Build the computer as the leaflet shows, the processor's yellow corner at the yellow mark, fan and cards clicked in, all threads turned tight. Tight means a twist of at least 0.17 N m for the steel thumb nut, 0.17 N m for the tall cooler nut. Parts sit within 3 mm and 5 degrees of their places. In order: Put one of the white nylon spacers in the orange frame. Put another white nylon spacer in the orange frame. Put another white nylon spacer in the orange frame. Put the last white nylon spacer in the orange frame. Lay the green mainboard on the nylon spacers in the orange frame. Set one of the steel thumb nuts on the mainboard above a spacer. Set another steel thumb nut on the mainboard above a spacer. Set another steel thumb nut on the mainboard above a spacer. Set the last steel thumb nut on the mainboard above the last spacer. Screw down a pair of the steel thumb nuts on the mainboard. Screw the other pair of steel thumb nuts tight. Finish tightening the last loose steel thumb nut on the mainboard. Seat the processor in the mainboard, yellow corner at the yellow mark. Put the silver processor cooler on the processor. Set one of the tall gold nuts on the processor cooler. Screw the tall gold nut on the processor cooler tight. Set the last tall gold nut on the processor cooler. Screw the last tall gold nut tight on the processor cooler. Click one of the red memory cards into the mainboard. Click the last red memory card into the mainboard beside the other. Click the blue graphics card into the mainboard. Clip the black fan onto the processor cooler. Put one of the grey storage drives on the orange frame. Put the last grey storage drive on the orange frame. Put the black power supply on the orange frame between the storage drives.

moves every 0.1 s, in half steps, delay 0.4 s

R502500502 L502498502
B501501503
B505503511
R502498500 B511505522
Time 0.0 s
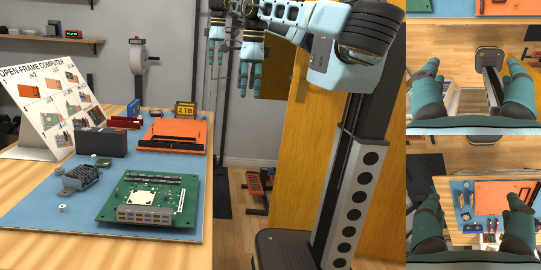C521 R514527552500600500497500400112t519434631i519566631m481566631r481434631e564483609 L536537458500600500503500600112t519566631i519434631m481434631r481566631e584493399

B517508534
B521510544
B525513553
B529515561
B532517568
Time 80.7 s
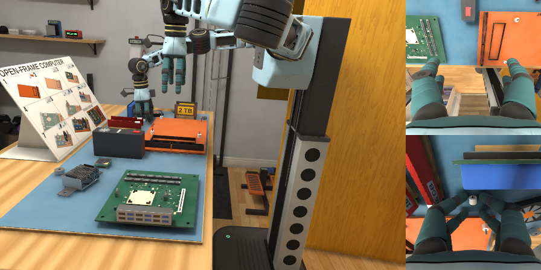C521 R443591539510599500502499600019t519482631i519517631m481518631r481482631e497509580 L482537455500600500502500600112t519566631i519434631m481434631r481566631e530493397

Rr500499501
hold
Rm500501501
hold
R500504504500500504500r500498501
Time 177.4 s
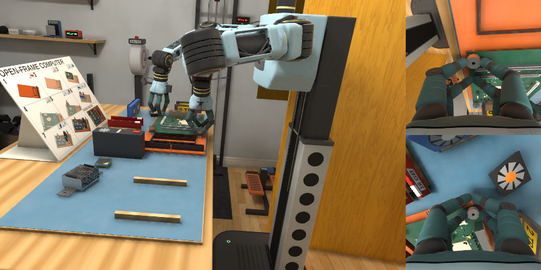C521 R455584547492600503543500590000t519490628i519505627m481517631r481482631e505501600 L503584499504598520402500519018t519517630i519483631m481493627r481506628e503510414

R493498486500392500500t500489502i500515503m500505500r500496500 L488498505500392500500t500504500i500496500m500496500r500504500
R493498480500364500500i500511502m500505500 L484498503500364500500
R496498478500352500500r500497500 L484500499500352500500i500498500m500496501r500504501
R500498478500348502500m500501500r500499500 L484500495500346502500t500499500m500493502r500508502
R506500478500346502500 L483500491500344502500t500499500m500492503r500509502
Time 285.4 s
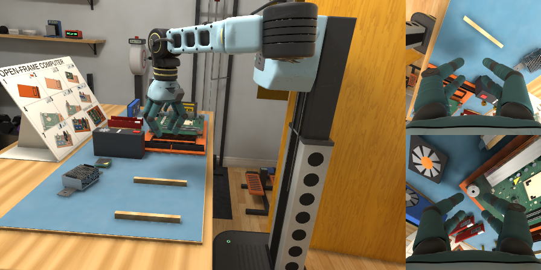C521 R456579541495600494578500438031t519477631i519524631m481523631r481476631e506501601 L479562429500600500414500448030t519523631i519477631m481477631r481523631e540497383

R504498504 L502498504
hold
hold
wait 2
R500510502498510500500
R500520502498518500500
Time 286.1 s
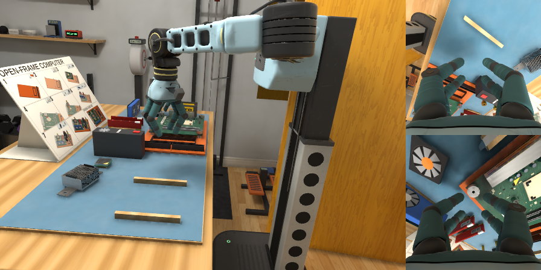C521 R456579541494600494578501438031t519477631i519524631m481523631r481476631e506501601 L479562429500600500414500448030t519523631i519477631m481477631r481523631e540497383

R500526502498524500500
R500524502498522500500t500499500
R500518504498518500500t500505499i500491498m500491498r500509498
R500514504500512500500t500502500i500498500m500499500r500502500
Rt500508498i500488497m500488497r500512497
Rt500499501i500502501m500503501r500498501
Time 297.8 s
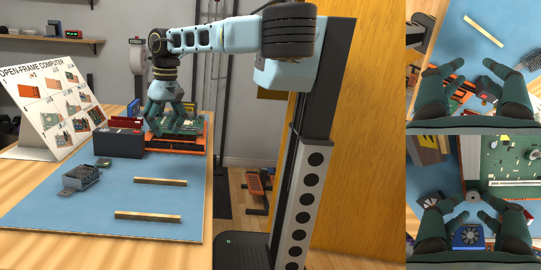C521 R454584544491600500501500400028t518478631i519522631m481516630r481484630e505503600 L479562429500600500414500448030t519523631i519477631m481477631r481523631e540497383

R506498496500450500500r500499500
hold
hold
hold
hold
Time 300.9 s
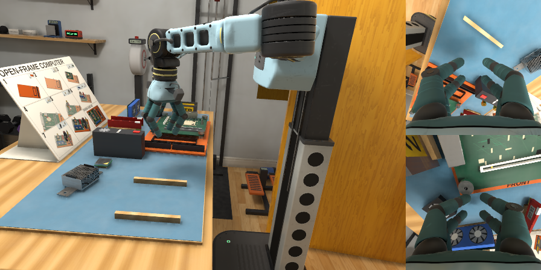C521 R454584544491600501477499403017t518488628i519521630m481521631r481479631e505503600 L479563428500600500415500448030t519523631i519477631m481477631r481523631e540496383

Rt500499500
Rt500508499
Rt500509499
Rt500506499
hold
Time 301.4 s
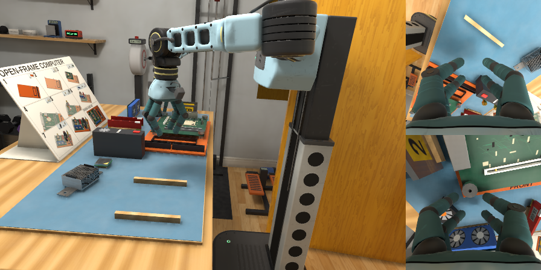C521 R455584546491600501477499403041t519466632i519524631m481523631r481476631e506503601 L479562429500600500414500448030t519523631i519477631m481477631r481523631e540496383

hold
hold
R502498502
R504488500500496500500
R506468498500490500500
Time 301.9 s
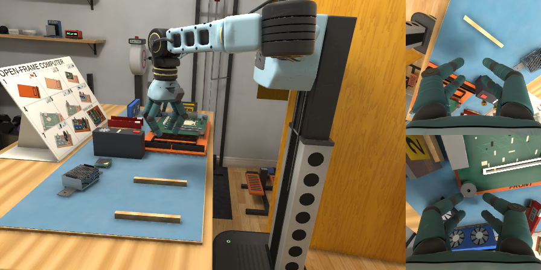C521 R455584545491600502477500403032t519476631i519524631m481523631r481476631e505503600 L479562429500600500414500448030t519523631i519477631m481477631r481523631e540496383

R510460497500474500500
R512466495500452500500
R514478495500432500500
R514488493500420500500
R516494493500416500500
R515494491500414500500
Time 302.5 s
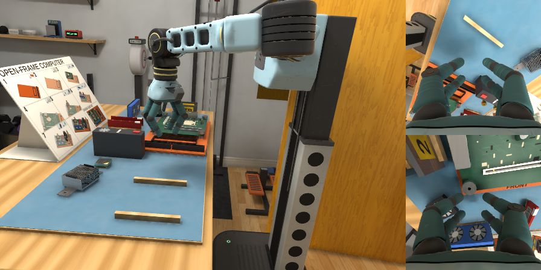C521 R455581545491600501483500402031t519476631i519524631m481523631r481476631e506501601 L479562429500600500414500448030t519523631i519477631m481477631r481523631e540496383

R517496491500416500500
R517494491500416500500
R515500491500426500500e500496500 Le496500502
R512506493500440500500
R510510495500460500500
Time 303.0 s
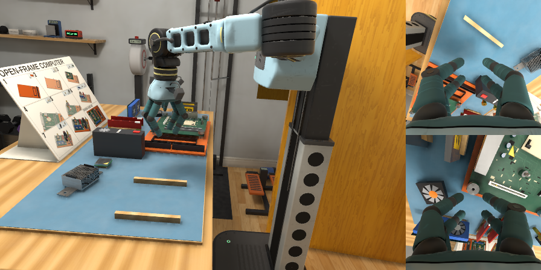C521 R458578543492600497536500407031t519476631i519524631m481523631r481476631e507501603 L479562429500600500414500448030t519523631i519477631m481477631r481523631e540496383

R506508500
hold
hold
hold
R498510502500508500500
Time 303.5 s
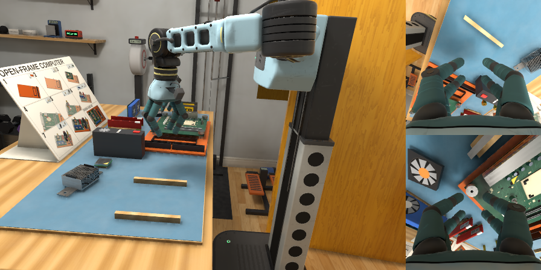C521 R460578541494600493576500435031t519476631i519524631m481523631r481476631e507501604 L479562429500600500414500448030t519523631i519477631m481477631r481523631e540496383

R496518504500516500500
R496526504500520500500
R498524504500520500500i500499500r500501500
R498518504500516502500t500505499i500492498m500492498r500509498
R500512504t500501500i500499500m500499500r500501500
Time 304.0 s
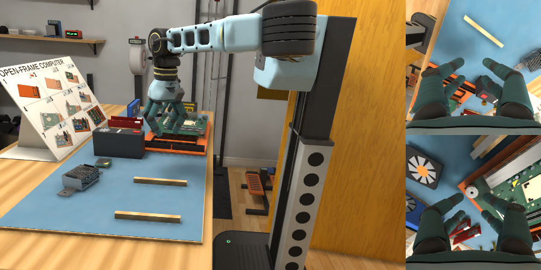C521 R460579541495600493578500437031t519476631i519524631m481523631r481476631e507501604 L479562429500600500414500448030t519523631i519477631m481477631r481523631e540496383

Rt500507498i500489497m500489497r500511497
R502504502500502500500t500499501i500502501m500502501r500497501
hold
Ri500504501r500495501
hold
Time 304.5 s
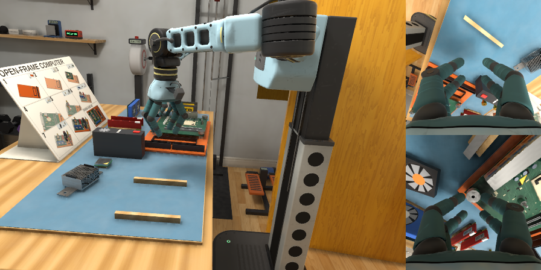C521 R459584542494600494569500428025t519479631i519520630m481520630r481480631e507503603 L479562429500600500414500448030t519523631i519477631m481477631r481523631e540496383

hold
Rt500506499i500496500m500496500r500505500
R504498500
Rt500506500m500495500
Rt500499500i500495500m500496500r500505500
Ri500501500m500496500r500505500
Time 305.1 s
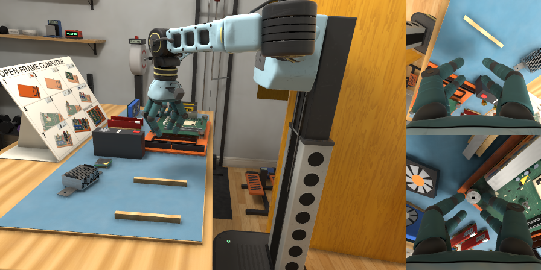C521 R459584542494600494569500427028t519478631i519522631m481521631r481479631e507503603 L479562429500600500414500448030t519523631i519477631m481477631r481523631e540496383

R502498502498502500500t500508497i500491497m500492497r500509497
R500500504498514500500t500523490i500472486m500474486r500526486
R498500504500526500500t500533482i500458471m500461471r500538471
R498498504500536500500t500534480i500455466m500465471r500534471
R500498504500538500500i500455465r500533472
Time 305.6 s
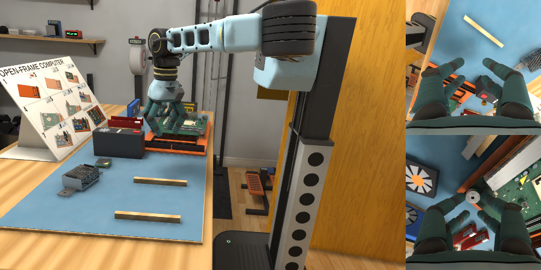C521 R460584542494600494569500427023t519480632i519518631m481515631r481485631e507503603 L479562429500600500414500448030t519523631i519477631m481477631r481523631e540496383

R500498504500528500500
R502498502
hold
hold
hold
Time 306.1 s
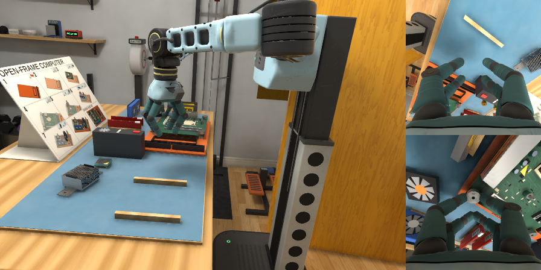C521 R459585543493600495555500417016t519484630i519516630m481505627r481496627e507503603 L479562429500600500414500448030t519523631i519477631m481477631r481523631e540496383

R502498502500512500500
R502498504500522500500
R500498504500530500500
R500498504500532500500
R500498504500524500500
hold
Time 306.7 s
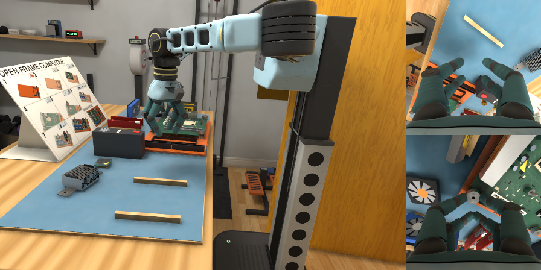C521 R459585543493600496548500412016t518484630i519516630m481505627r481496627e507504603 L479562429500600500414500448030t519523631i519477631m481477631r481523631e540496383

hold
hold
hold
Rt501517492i500474486m500481488r500519488 L492504501500484500500t500509500i500491500m500491500r500509500
R504494502t500499500i500499500m500501500r500501500 L482508501502464502500
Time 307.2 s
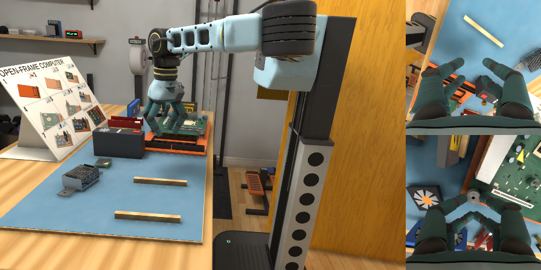C521 R458585544492600497534500406016t518484630i519516630m481505627r481496627e507504603 L479562429500600500414500448030t519523631i519477631m481477631r481523631e540496383

R507474508t500498500i500502500m500502500r500498500 L468514500502444502500
R511452517t500496500i500504500m500504500r500496500 L460518501504430504500
R525440542502502498500t500494500i500505499m500509501r500489501 L456518501502424506500
R539440569t501496501i500504501m500512503r500487503e548468561 L456518501502420506500
R550444591502500494500t501498501i500503501m500511503r500488503e563472572 L456518501502420506500
R555444598502500494500t501499501m500508503r500491503e573474573 L454520503502420506500
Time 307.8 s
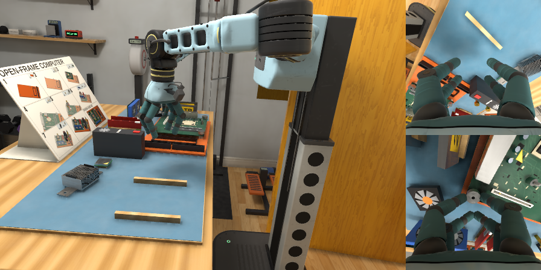C521 R459584544492600497533500406020t518482630i519518631m481508627r481494627e507503603 L476564429499600501424500435046t519531631i519469631m481469631r481530631e538496384

R557444600502500494500m500505501 L454520503501420508500e463494521
R557444600504500494500m500504501 L454520501501418508500
R557444600503500492500r500498500 L454520499501418508500
R557446600 L454520499498418506500
R555446598501500492500 L454520501498420506500
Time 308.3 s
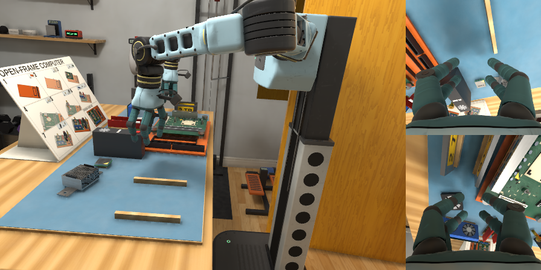C521 R466571557493600497532500405030t519477631i519523631m481520630r481480630e517497616 L466568429496600502471500404048t519532631i519468631m481468631r481532631e531496387

R553450593501500492500 L452520501498420506500
R543464577 L452520501496420506500
R534482556 L452520501496418506500e453504539
R520494533 L454520501496418506500e455502541
L452520499496420506500e451502547
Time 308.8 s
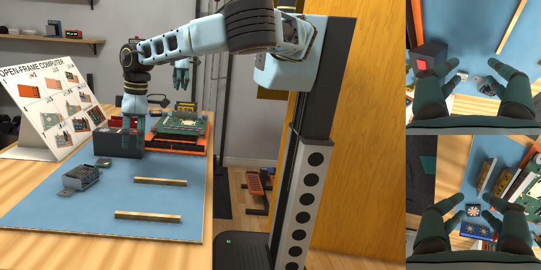C521 R477560578497600498532500405030t519477631i519523631m481523631r481477631e537496628 L456573429492600497529500404048t519532631i519468631m481468631r481532631e523496392

R504500506502500498500 L454522499494420506500
L454520499494420504500
L454520501494420504500
L456520501494424502500
L464522500496438502500
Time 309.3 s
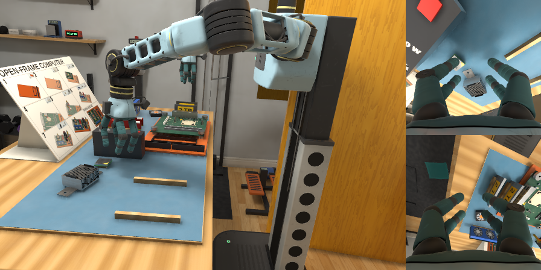C521 R483556589499600499532499405030t519477631i519523631m481523631r481477631e547498632 L446577429493599490577499436048t519532631i519468631m481468631r481532631e514497400

L476524500496454502500
L488518501
L496510500498488502500
hold
hold
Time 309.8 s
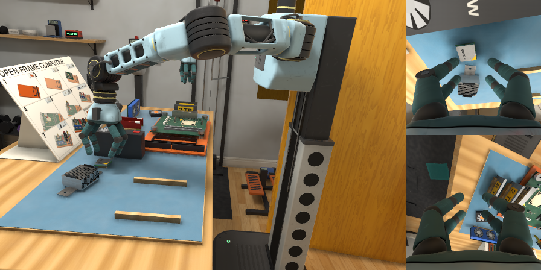C521 R483556589500600499532499405030t519477631i519523631m481523631r481477631e547498632 L436582429499599484599499486048t519532631i519468631m481468631r481532631e504501411

hold
hold
hold
L502498498
R502498498
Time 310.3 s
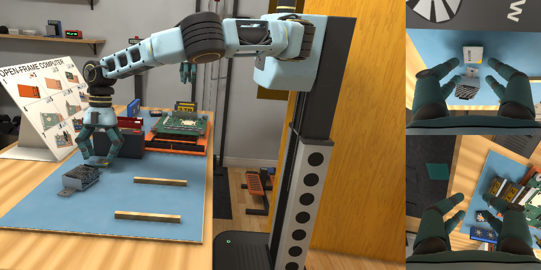C521 R483556589500600499532499405030t519477631i519523631m481523631r481477631e547498632 L434584429500598482600500498048t519532631i519468631m481468631r481532631e502503414

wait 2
L502520496500502500500
R504500498 L502538496502504500500t500494500i500506500m500506500r500494500
L502540496t500496500i500503500m500503500r500497500
L502526498t500496499i500507499m500507499r500493499
Lt500496500i500504500m500504500r500496500
R502498500 Lt500495500i500504500m500504500r500496500
Li500504501m500504501r500496501
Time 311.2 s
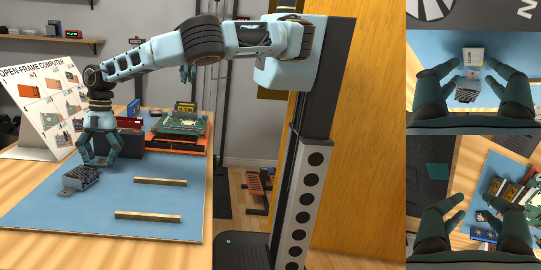C521 R483556589500600499532499405030t519477631i519523631m481523631r481477631e547498632 L434588428500599483600500497043t519530631i519470631m481470631r481530631e502504415

Lt500501500i500499500m500504500r500496500
Lm500504500r500496500
Lt500496499i500505499m500503499r500497499
Lt500492499i500510498m500507498r500493498
hold
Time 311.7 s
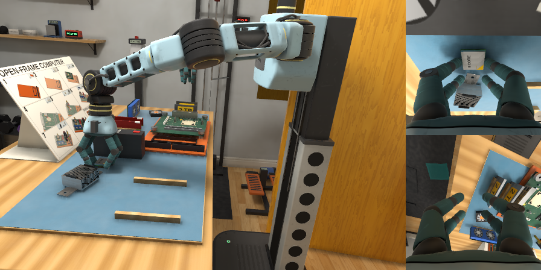C521 R483556589500600499532499405030t519477631i519523631m481523631r481477631e547498632 L434590428500599483600500496035t519525631i519474631m481476631r481524631e502506416

Li500509498
hold
Lt500493498i500510497m500502499r500498499
Li500511497m500502499r500498499
hold
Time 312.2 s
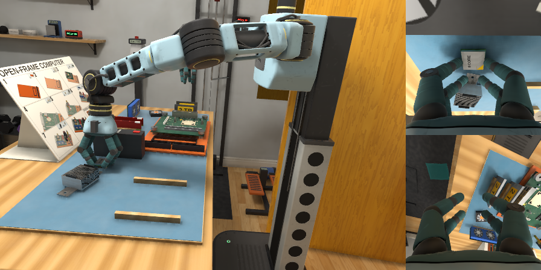C521 R483556589500600499532499405030t519477631i519523631m481523631r481477631e547498632 L434590428500599483600500496033t519524631i519475631m481483629r481517629e502506416

Lt500492498i500512497m500503499r500497499
L502496498t500491498i500513497m500503499r500497499
L502470498500502502500
L502440500500504502500e503462488
L506404504500510500500i500514496m500502500r500498500
L511384511500516500500
L522396529500534500500
L531420548498552500500
L543454567498568498500
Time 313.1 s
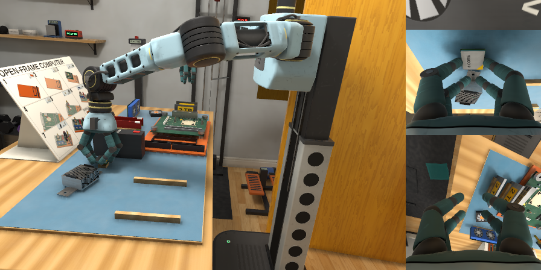C521 R483556589500600499532499405030t519477631i519523631m481523631r481477631e547498632 L434586428499599483600500495032t519523631i519475631m481488628r481512628e502504414

L548476581500578498500e511476489
L554490590500582498500
L557496594500584498500
L559500596500584498500
L559500596500584498500
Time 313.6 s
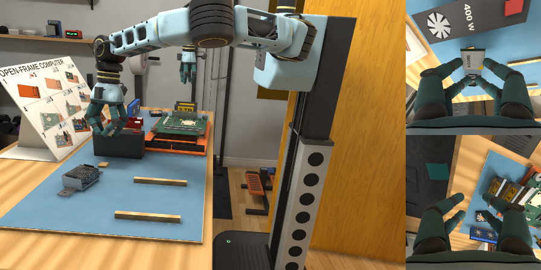C521 R483556589500600499532499405030t519477631i519523631m481523631r481477631e547498632 L437569433494598483597501474032t519523631i519475631m481490628r481510628e507494408

L557500596502584498500
L557500594502584498500e489494517
L557500594500584498500
L557498594500586500500
L557498594500586500500
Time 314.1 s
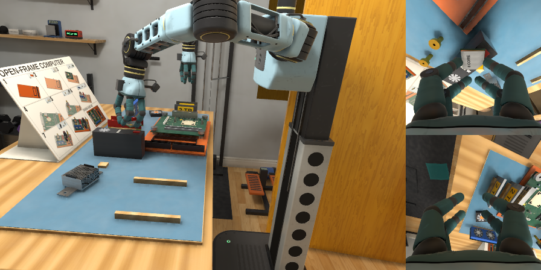C521 R483556589500600499532499405030t519477631i519523631m481523631r481477631e547498632 L448567454486598489561500421032t519523631i519475631m481490628r481510628e508491408

L557498594502584498500
L557500594502584498500e479500538
L557500594502584498500e477498544
L555500594500584500500
L554498592500584500500
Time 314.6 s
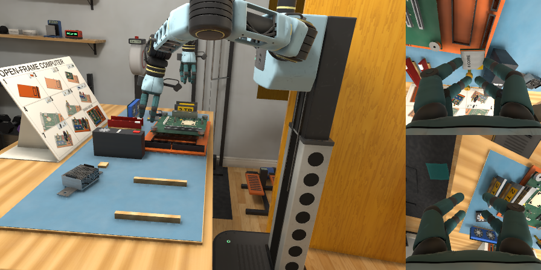C521 R483556589500600499532499405030t519477631i519523631m481523631r481477631e547498632 L460567475482598498505499400032t519523631i519475631m481490628r481510628e505490411

L556500592500584500500
L556500592502584500500
L554498592502582500500
L554498592502582500500e479510570
L555498594500584500500e481508573
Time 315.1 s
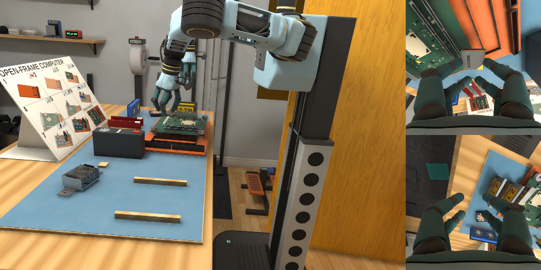C521 R483556589500600499532499405030t519477631i519523631m481523631r481477631e547498632 L469567493485599507452499412032t519523631i519475631m481490628r481510628e500490420

L554502592500582500500e483512579
L550514585500578500500e487520575
L543530573502570500500e491528569
L529548548502550500500
L518556523502530500500
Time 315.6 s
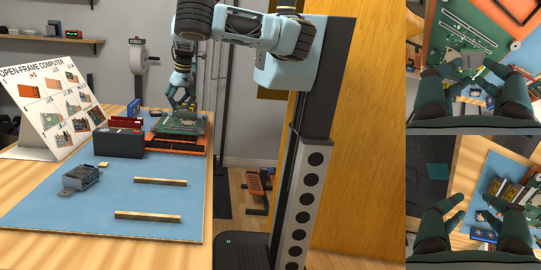C521 R483556589500600499532500405030t519477631i519523631m481523631r481477631e547497632 L482567515492599515408499460032t519523631i519475631m481490628r481510628e496492433

L506544506
hold
L502508498
hold
hold
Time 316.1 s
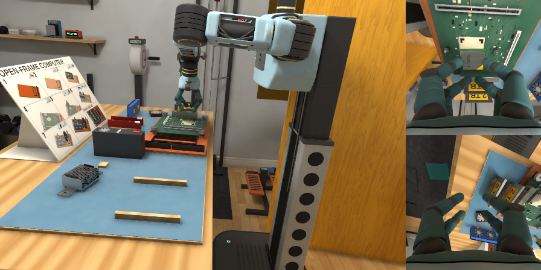C521 R483556589500600499532499405030t519477631i519523631m481523631r481477631e547498632 L489574529500599516400499504032t519523631i519475631m481490628r481510628e494497446

hold
L504508498498500500500
L504516498496502498500
L506522500
L506526500496502498500
